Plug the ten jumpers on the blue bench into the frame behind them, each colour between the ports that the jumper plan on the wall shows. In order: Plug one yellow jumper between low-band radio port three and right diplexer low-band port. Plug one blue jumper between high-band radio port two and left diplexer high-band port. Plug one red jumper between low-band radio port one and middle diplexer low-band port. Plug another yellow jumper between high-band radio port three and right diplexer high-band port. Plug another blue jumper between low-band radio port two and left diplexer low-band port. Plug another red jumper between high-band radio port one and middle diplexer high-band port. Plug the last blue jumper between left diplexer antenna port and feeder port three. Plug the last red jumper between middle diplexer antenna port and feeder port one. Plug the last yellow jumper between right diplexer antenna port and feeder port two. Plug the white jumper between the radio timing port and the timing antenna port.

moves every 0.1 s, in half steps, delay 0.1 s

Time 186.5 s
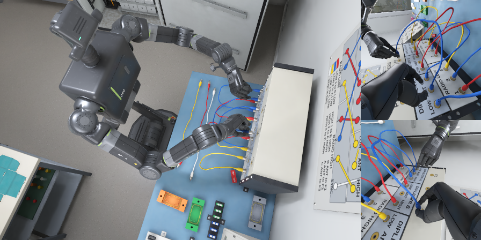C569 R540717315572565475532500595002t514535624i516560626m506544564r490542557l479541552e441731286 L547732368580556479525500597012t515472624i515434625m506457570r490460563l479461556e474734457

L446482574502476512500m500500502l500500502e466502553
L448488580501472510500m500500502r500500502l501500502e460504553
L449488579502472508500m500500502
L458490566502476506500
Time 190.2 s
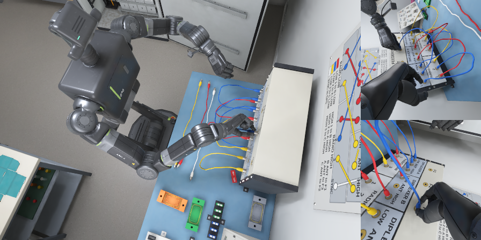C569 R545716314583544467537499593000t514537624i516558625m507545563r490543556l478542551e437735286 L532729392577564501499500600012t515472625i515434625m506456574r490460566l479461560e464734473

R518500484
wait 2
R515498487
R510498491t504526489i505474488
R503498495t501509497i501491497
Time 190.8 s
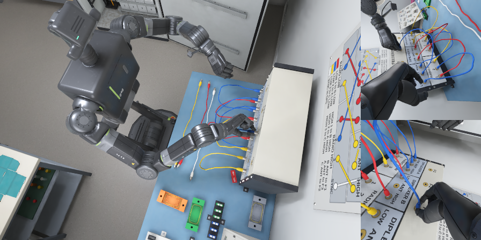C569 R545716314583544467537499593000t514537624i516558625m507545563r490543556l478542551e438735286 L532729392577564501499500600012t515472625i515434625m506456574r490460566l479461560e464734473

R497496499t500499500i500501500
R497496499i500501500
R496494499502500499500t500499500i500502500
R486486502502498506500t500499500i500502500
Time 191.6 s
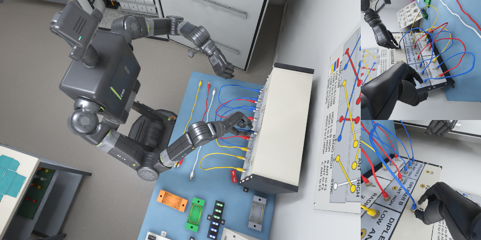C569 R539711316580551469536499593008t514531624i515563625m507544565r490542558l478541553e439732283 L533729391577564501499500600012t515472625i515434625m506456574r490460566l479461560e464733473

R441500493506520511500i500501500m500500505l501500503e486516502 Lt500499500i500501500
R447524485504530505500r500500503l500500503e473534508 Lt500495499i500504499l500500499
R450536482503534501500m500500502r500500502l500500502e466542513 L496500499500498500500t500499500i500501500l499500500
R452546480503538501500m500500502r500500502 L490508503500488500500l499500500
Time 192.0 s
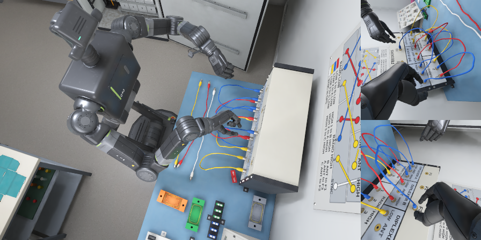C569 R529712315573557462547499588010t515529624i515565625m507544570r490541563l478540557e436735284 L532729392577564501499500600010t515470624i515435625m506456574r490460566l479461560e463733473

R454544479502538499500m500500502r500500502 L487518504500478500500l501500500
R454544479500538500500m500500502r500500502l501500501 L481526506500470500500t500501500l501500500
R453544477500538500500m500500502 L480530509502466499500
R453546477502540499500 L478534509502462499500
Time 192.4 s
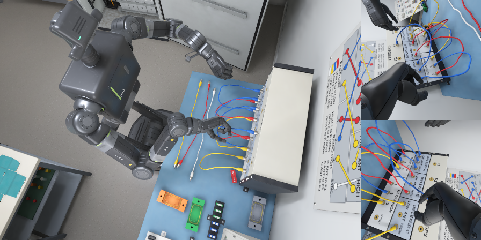C569 R519721310560558445569498573010t515529624i515565625m507543572r490541565l478540559e428744287 L530733393575565511485500599010t515471624i515435625m506456574r490460566l479461560e461738471

R454546479502538499500l500499501 L478534509500462500500
R454544479502538499500 L478534511500462500500
R455544478501538502500 L480534510502462499500
R455544477501538502500 L480534510502460499500
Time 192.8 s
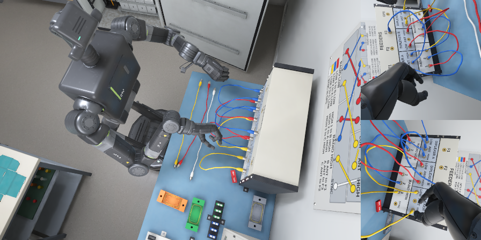C569 R507732305541559430588496548010t515529624i515565625m507543574r490541566l478539560e418753293 L525741397568565534456500590010t515471624i515435625m506456574r490460566l479461560e455748462

R455546477500540500500 L483534512499460498500
R455546477502540499500 L481534512500462500500
R457546476502538499500e473514508 L480534510502462499500
R457546476502538499500e479506494 L480534510502462499500
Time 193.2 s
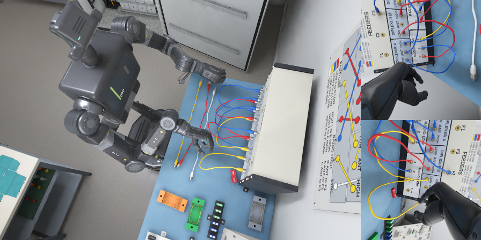C569 R497742300519560422598496521010t515529624i515565625m507543574r490541566l478539560e411757297 L521749400557565551433500574010t515471624i515435625m506456574r490460566l479461560e449754453

R456544474500538500500e479506500 L483534512500462500500
R456544474503538501500e477510514 L485534511500462500500
R457546476503538501500 L483536512502462499500
R458544480503538501500 L482542510502462499500
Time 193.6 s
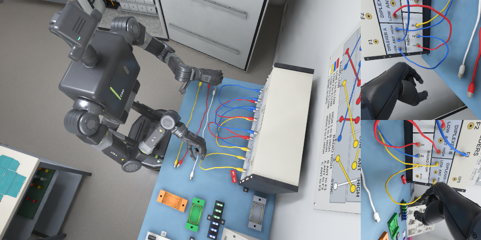C569 R487752294497561421600496494010t515529624i515565625m507543574r490541566l478539560e406759298 L517757403540565565415500553010t515471624i515435625m506456574r490460566l479461560e445759445

R457542484503538501500 L482544508500462500500
R458542492503538501500e482514541 L479546507500464500500
R459538503503538501500 L477546505500468500500
R459538511505538503500 L475544508500476500500
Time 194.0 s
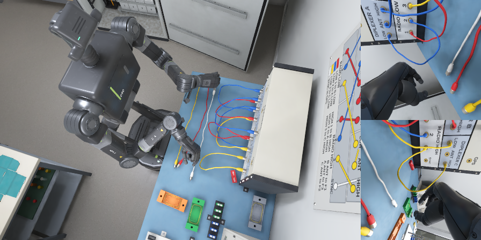C569 R477762292476562426594497467010t515529624i515565625m507543574r490541566l478539560e402762306 L512766405522564573404500528010t515471624i515435625m506456574r490460566l479461560e440761438

R460538513505536503500 L475538508500486500500
R460538513505530503500 L481526506
R461536510503522501500 L489512504
R471528507
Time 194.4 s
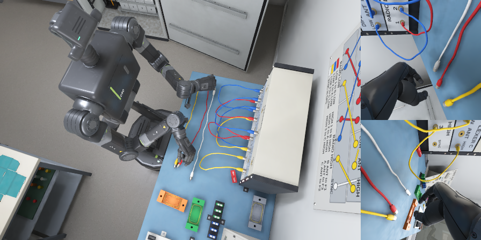C569 R468770295458564436584500445010t515529624i515565625m507543574r490541566l478539560e399764313 L507773407515564575402500519010t515471624i515435625m506456574r490460566l479461560e436763438

R481520506500504500500
R490510503
hold
hold
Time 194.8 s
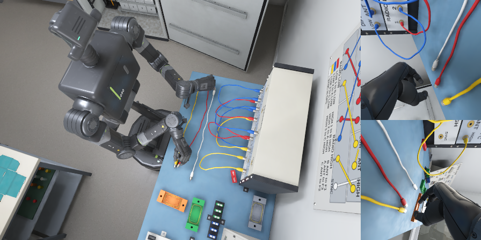C569 R464774296456564437582500442010t515529624i515565625m507543574r490541566l478539560e396764313 L507773407515564575402500520010t515471624i515435625m506456574r490460566l479461560e436763438

L500500500
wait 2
R502498499 L502500499
R504498499
hold
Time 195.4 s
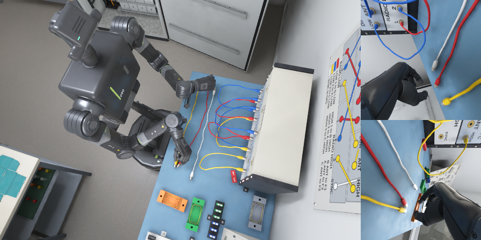C569 R465773296456564437582500442010t515529624i515565625m507543574r490541566l478539560e397764313 L507774407515564575402500520010t515471624i515435625m506456574r490460566l479461560e436763439

hold
hold
L499510498499498498500
L499522498499498496500
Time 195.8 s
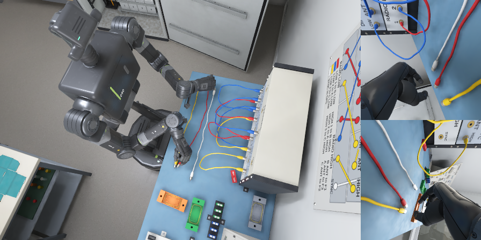C569 R465773296456564437582500442010t515529624i515565625m507543574r490541566l478539560e397764313 L507774407515564575402500519010t515471624i515435625m506456574r490460566l479461560e436763439

L499532498500500494500
L499538498499500492500
L499538498
L499530498
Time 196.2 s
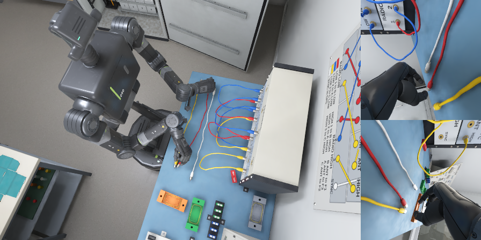C569 R465773296456564437582500442010t515529624i515565625m507543574r490541566l478539560e397764313 L507781406517564575402505519010t515471624i515435625m506456574r490460566l479461560e433763439

L499520498
L499514498
L500508500
hold
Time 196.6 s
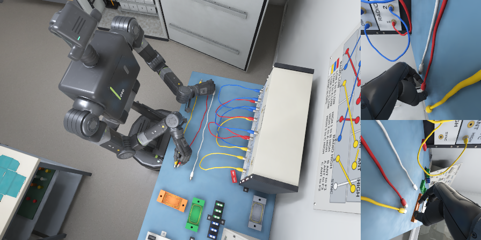C569 R465773296456564437582500442010t515529624i515565625m507543574r490541566l478539560e397764313 L507785406518564575402505519010t513471624i515435625m506456574r490460566l479461560e432763439

hold
Lt503498500i500502500
Lt502495500i500504500
hold
Lt502495500i500504500
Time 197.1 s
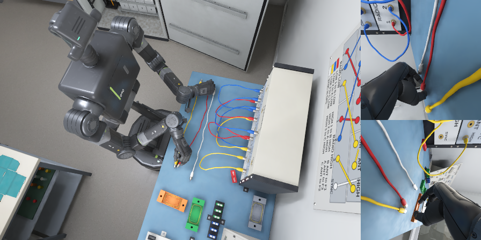C569 R465773296456564437582500442010t515529624i515565625m507543574r490541566l478539560e397764313 L507785406518564575402505519006t513468624i515438625m506456574r490460566l479461560e432763439

Lt502495500i500505500
hold
Lt502499500i500502500
Lt502495498i501506498r500500499l500500499
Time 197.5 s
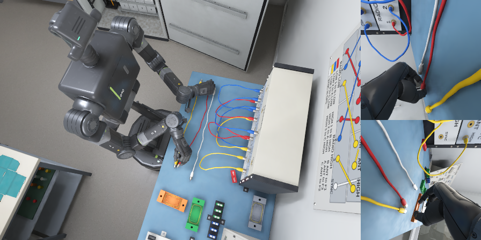C569 R465773296456564437582500442010t515529624i515565625m507543574r490541566l478539560e397764313 L507785406518564575402505519003t513466625i515439626m506456574r490460566l479461560e432763439

Lt503491497i502510496m500500497r500500497l500500498
Lt503488496i502512495l501500497
Li502511496m500500497r500500497
Lm500500497r500500497l501499497
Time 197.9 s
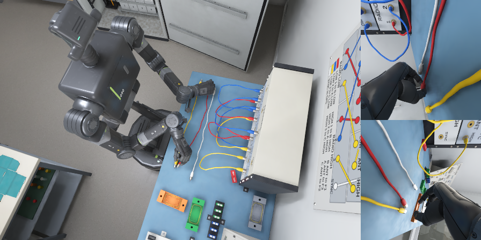C569 R465773296456564437582500442010t515529624i515565625m507543574r490541566l478539560e397764313 L507785406518564575402505519001t513465624i516441625m506456571r490460563l479461557e432763440

Lm500500497r500500497
Lm500500497r500500497l500500498
Lm500500497r500500497l500500498
hold
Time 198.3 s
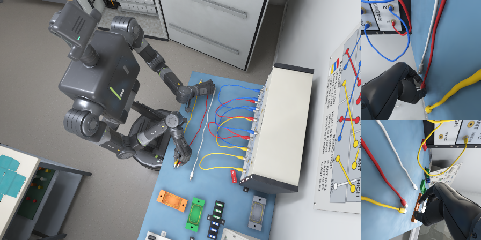C569 R465773296456564437582500442010t515529624i515565625m507543574r490541566l478539560e397764313 L507785406518564575402505519001t513464624i516441625m507456567r491460559l479460554e432763440

Lm500500497r500499498l500499498
hold
Lm500500497r499499499
R504500507 L501494502
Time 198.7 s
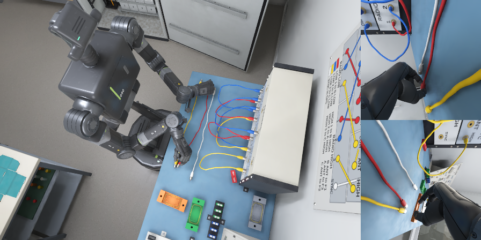C569 R465773296456564437582500442010t515529624i515565625m507543574r490541566l478539560e397764313 L507785406518564575402505519001t513464624i516441625m507456565r491459557l479459552e432763440

R508500518 L502480506m500499499r499499499l500499499
R513500534 L505468515t501491497i501509497
R518498545e519498540 L510464524t501495499i501506499r500498499
R518498545e523496533 L515470535t501496499i501505499m500500502r500499501l500500501
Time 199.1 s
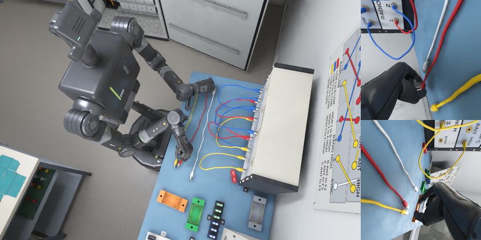C569 R467774302456564437582500442010t515529624i515565625m507543574r490541566l478539560e400764318 L508780409518564575402505519002t514465624i516440625m507455563r490458556l478458551e433763442

R516498537e527494512 L518478543m500501503r500500502l500501502
R509500522e521496500 L516486543
R503500510e510498499 L513490536
L509492522
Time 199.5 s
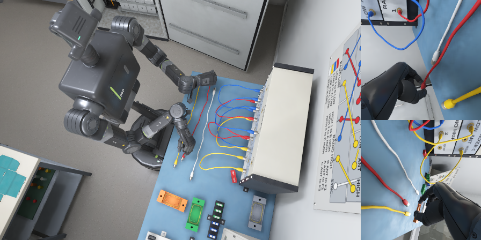C569 R470773308456564437582500442010t515529624i515565625m507543574r490541566l478539560e403763320 L511777417518564575402505519002t514465624i516440626m507456566r490458558l478459553e434761446

hold
hold
hold
hold
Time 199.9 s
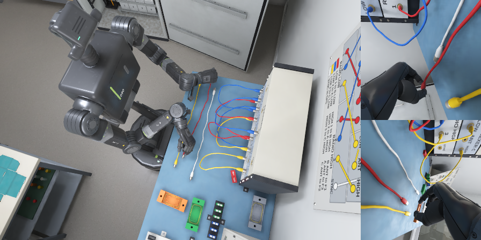C569 R469773308456564437582500442010t515529624i515565625m507543574r490541566l478539560e403763320 L512777419518564575402505519002t514465624i516440626m507456566r490458558l478459553e434761449

hold
L501498497
hold
hold
R500500500
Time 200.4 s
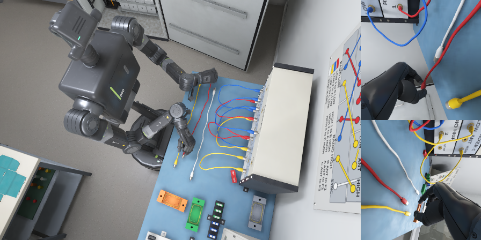C569 R469773308456564437582500442010t515529624i515565625m507543574r490541566l478539560e403763320 L512776419518564575402505519002t514465624i516440626m507456566r490458558l478459553e434761449

R502508499499494498500
R503518501499486496500
R501528504498478494500
R499536504496474495500
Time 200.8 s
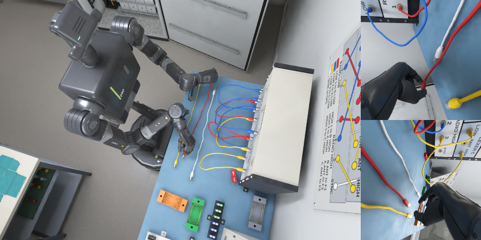C569 R470776308461564434585498448010t515529624i515565625m507543574r490541566l478539560e401764319 L512777419518564575402505519002t514465624i516440626m507456566r490458558l478459553e434761449

R499538504497478497500
R501534502499488498500
R502526499
R501520497
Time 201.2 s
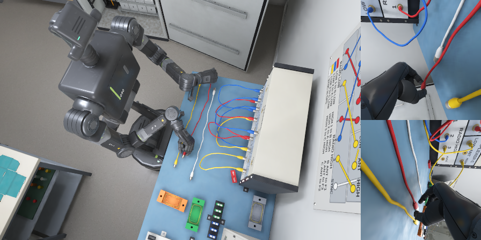C569 R471784309472564428591495459010t515529624i515565625m507543574r490541566l478539560e394765315 L512776419518564575402505519002t514465624i516440626m507456566r490458558l478459553e434761449

R499510498
L499498498
hold
Rt502504500i500496500
hold
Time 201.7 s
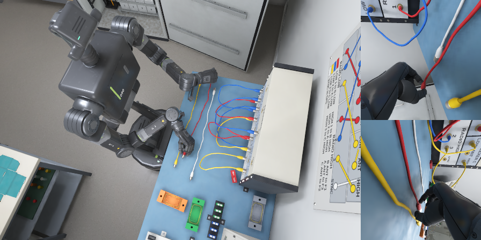C569 R471785309472564428591495459010t513529624i515565625m507543574r490541566l478539560e394765315 L512776419518564575402505519002t514465624i516440626m507456566r490458558l478459553e434761449

Ri500495500
Rt502504500i501495500
Rt502504500i501495500
Ri501494500
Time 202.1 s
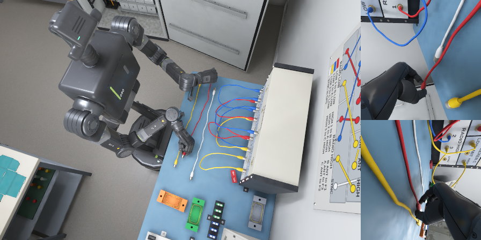C569 R471785309472564428591495459004t513533624i515560626m507543574r490541566l478539560e394765315 L512776419518564575402505519002t514465624i516440626m507456566r490458558l478459553e434761449

Rt502502500i501496499
Rt502506498i501492497m500500499r500500498l501500498
Rt502510497i502488495m500500497r500500497
Rt502511497r500500497l501500497
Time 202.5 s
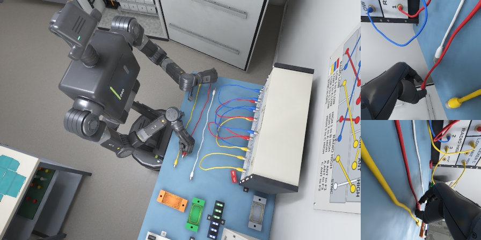C569 R471785309472564428591495459003t514534624i516558626m507544573r490541565l479539559e394765315 L512776419518564575402505519002t514465624i516440626m507456566r490458558l478459553e434761449

Rt502512496i502488496m500500497r500500497
Rm500500497r500500497l501501497
Rm500500497r500500497
hold
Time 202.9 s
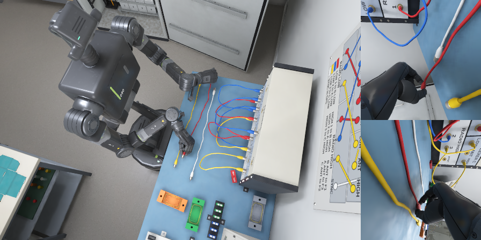C569 R471785309472564428591495459002t514534624i516558625m507544569r490540561l479540555e394765315 L512776419518564575402505519002t514465624i516440626m507456566r490458558l478459553e434761449

Rt502511497m500500497r500501497l500500498
R499492498t503514496i503485495m500500497l500500498 Lt500494498i500507498r500500501
R497476499t503515495i503484494m500500497r500501497l500500498 L497498499t500493498r500499500l501500500
R501452497t502513496i502487495m500500497l500501498 L499488498i501507498m500500499
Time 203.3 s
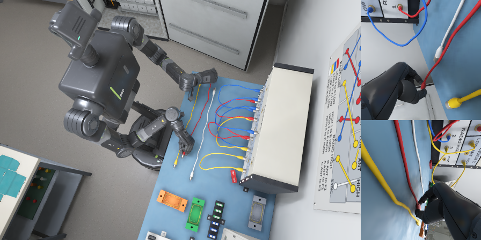C569 R470784309472564429591495459002t514534624i517557626m507544565r490541558l479540553e394765315 L512776419518564575402505519002t514465624i516441625m507456566r490458559l478459553e434761449

R510430497t501509497i500492497m500501498r500501498 L505470496r500500499
R518424496t501507498i500494498e539494496 L513456494r500500499l500499499
R525432492r500501500l500501500 L515452493
R521456493500500500500i501493498m500500501 L513462494
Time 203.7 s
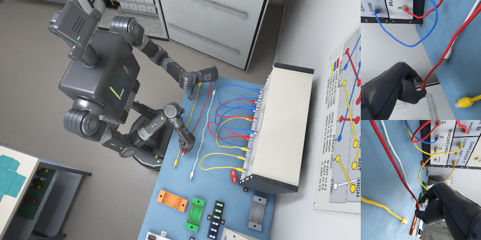C569 R473771308472564429591495459003t514534624i516558626m507545563r490542556l478541551e399764315 L513770418518564575402505519002t513465624i516441626m507456565r490458558l478459552e436761447

R511478494l500500501
R501494497
L498498501
hold
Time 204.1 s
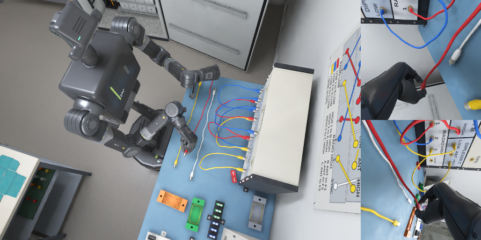C569 R475767307472564429591495459003t514534624i516558626m507545564r490543557l478541552e403763315 L515767418517564575402505519002t513465624i516441626m507456565r490458558l478458552e439760446

hold
hold
R509488501500492500500 L502488493500506500500
R516474503500484500500 L504474486500514500500
R527454506500476500500 L508454479500524500500
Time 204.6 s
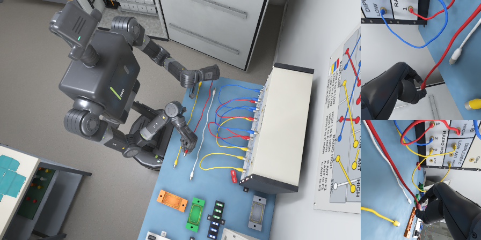C569 R475766308473564428592495461003t514534624i516558626m507545564r490543557l478541552e403763315 L515766418519564574402505520002t513465624i516441626m507456565r490458558l478458552e439760446

R537442509500468500500 L512440473502532499500e529486518
R543434510501462502500 L514432470502538499500e536482520
R543434510499462503500t501508498i501492497 L514434470501538502500e535482518
R540438515498462501500 L515438468501538502500
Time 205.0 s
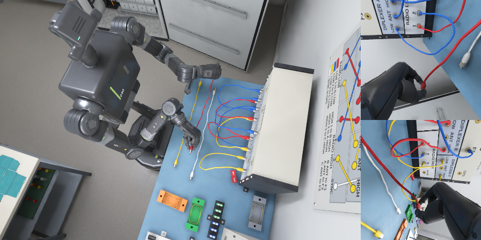C569 R484753310491564424599496485003t514534624i516558626m507545564r490543557l478541552e411761311 L518753412537564568410505544002t513465624i516441626m507456565r490458558l478458552e446757450

R536444520500462500500t502510497i502490497 L518444463501538502500t502492498i501508497
R531450526500462500500t501508498i501492498 L519450460502538499500t502493499i501507498
R527456531501462502500 L521454460502538499500t502492498i501507498m500499499
R523458535501462502500i501493498 L520456458500538500500t502490497i501509497r500500499
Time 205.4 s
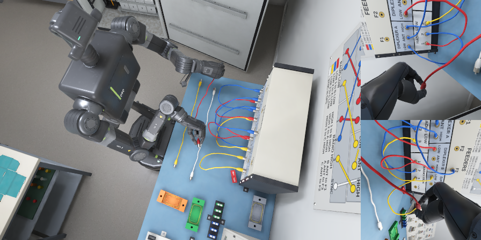C569 R492743314510563423599496509003t514534624i516558626m507545564r490543557l478541552e415758310 L522743405551563558423503564002t513466624i516441625m507456565r490458558l478458552e452754451

R523458535500462500500i501492498 L520456458500538500500t502492498i501508498l500500499
R525458532500462500500i501493498 L520456458501538502500t501491497i501509497m500500499r500499499
R525458532500462500500i501492497 L521456460501538502500t502489496i502511496
R525456532501462502500t502510497i502490496m500500499l500501499e536478489 L522456457500538500500t502488496i502512496
